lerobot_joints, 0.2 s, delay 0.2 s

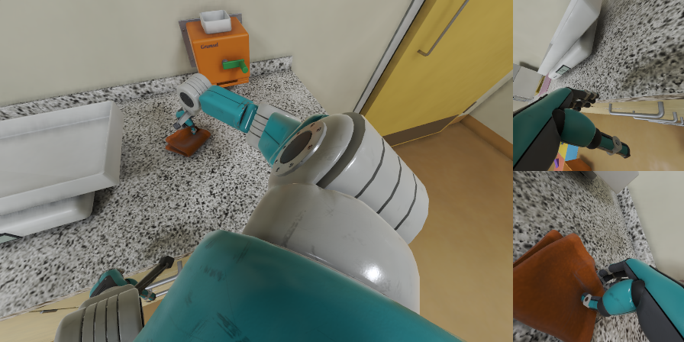R joints 36 45 -18 66 44 -61 6, 413 -340 24, -6 2 -100, 98 -18 -7, 14, tips 10 17 82, 14 41 83, 3 41 83, -9 39 81, -18 59 72. L joints 10 11 -49 133 -16 -104 44, 255 19 41, 0 0 -100, -100 0 0, 63, tips 10 8 81, 14 -69 82, 3 -70 83, -8 -70 80, -19 -69 68. Torso joints 439. Camera 61 -65 417, 24 -49 -84, -90 -44 0
{"right_j1.pos": 36.2, "right_j2.pos": 45.3, "right_j3.pos": -17.9, "right_j4.pos": 66.4, "right_j5.pos": 44.2, "right_j6.pos": -61.1, "right_j7.pos": 6.0, "right_grip.pos": 22, "right_thumb_x.pos": 10.1, "right_thumb_y.pos": 17.1, "right_thumb_z.pos": 82.1, "right_index_x.pos": 13.9, "right_index_y.pos": 41.3, "right_index_z.pos": 82.5, "right_middle_x.pos": 2.9, "right_middle_y.pos": 40.6, "right_middle_z.pos": 82.8, "right_ring_x.pos": -8.5, "right_ring_y.pos": 38.5, "right_ring_z.pos": 80.8, "right_little_x.pos": -18.4, "right_little_y.pos": 59.2, "right_little_z.pos": 71.7, "left_j1.pos": 10.0, "left_j2.pos": 11.4, "left_j3.pos": -48.6, "left_j4.pos": 132.5, "left_j5.pos": -15.6, "left_j6.pos": -103.6, "left_j7.pos": 44.0, "left_grip.pos": 100, "left_thumb_x.pos": 9.9, "left_thumb_y.pos": 7.6, "left_thumb_z.pos": 81.3, "left_index_x.pos": 13.9, "left_index_y.pos": -69.4, "left_index_z.pos": 82.1, "left_middle_x.pos": 2.7, "left_middle_y.pos": -69.7, "left_middle_z.pos": 82.7, "left_ring_x.pos": -8.3, "left_ring_y.pos": -70.3, "left_ring_z.pos": 80.2, "left_little_x.pos": -18.6, "left_little_y.pos": -68.6, "left_little_z.pos": 67.6, "t1.pos": 439.2}

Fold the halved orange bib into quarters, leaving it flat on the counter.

{"right_j1.pos": 34.7, "right_j2.pos": 46.0, "right_j3.pos": -17.4, "right_j4.pos": 68.5, "right_j5.pos": 44.3, "right_j6.pos": -61.4, "right_j7.pos": 7.0, "right_grip.pos": 13, "right_thumb_x.pos": 10.1, "right_thumb_y.pos": 15.7, "right_thumb_z.pos": 82.1, "right_index_x.pos": 14.0, "right_index_y.pos": 34.4, "right_index_z.pos": 82.7, "right_middle_x.pos": 2.8, "right_middle_y.pos": 32.1, "right_middle_z.pos": 83.1, "right_ring_x.pos": -8.6, "right_ring_y.pos": 29.1, "right_ring_z.pos": 80.3, "right_little_x.pos": -18.3, "right_little_y.pos": 59.4, "right_little_z.pos": 71.6, "left_j1.pos": 10.0, "left_j2.pos": 11.4, "left_j3.pos": -48.6, "left_j4.pos": 132.5, "left_j5.pos": -15.6, "left_j6.pos": -103.6, "left_j7.pos": 44.0, "left_grip.pos": 100, "left_thumb_x.pos": 9.9, "left_thumb_y.pos": 7.6, "left_thumb_z.pos": 81.3, "left_index_x.pos": 13.9, "left_index_y.pos": -69.4, "left_index_z.pos": 82.1, "left_middle_x.pos": 2.7, "left_middle_y.pos": -69.7, "left_middle_z.pos": 82.7, "left_ring_x.pos": -8.3, "left_ring_y.pos": -70.3, "left_ring_z.pos": 80.2, "left_little_x.pos": -18.6, "left_little_y.pos": -68.6, "left_little_z.pos": 67.6, "t1.pos": 439.1}
